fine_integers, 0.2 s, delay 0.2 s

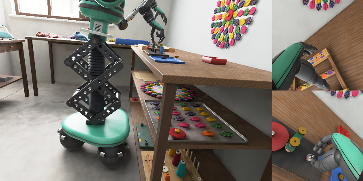R 375 -4 897, 1 0 -100, 100 0 1, 22, tips 15 28 124, 24 65 126, 6 65 125, -10 40 66, -21 39 60. L 468 392 1051, 0 0 -100, -100 0 0, 96, tips 15 12 123, 21 -106 124, 4 -106 125, -13 -107 122, -28 -104 102. Base. Camera 119 -1169 916, 12 94 -31, 99 -10 9
37526,-360,89703,22224,22157,85,2225,1496,2815,12426,2360,6544,12553,638,6534,12508,-1003,4015,6623,-2134,3896,5967,46821,39183,105083,22204,-22213,-3,9600,1502,1197,12309,2111,-10565,12424,395,-10619,12530,-1256,-10691,12154,-2816,-10437,10222,0,0,0

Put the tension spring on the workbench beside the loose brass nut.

37529,-473,87597,22229,22157,76,2196,1475,2842,12489,2362,6537,12554,636,6553,12516,-1003,4019,6602,-2107,3899,5947,46813,39186,105085,22207,-22214,-2,9600,1502,1197,12309,2111,-10565,12424,394,-10619,12530,-1257,-10691,12154,-2816,-10437,10222,6,-4,-1
